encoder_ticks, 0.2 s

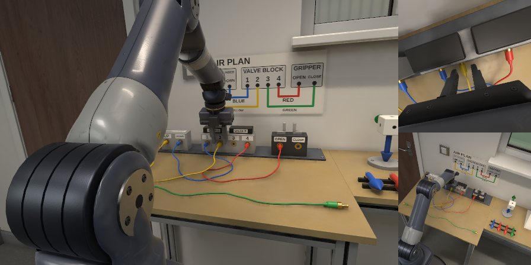R joints -1 53 59 0 54 2, 689 13 65, 24 0 -97, -1 -100 0, 30. Torso joints 438. Camera -122 -190 318, 91 31 -25, 31 -95 -6
2034,2652,2717,2044,2661,2074,30,438

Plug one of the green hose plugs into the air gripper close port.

2046,2594,2762,2032,2676,2118,30,438
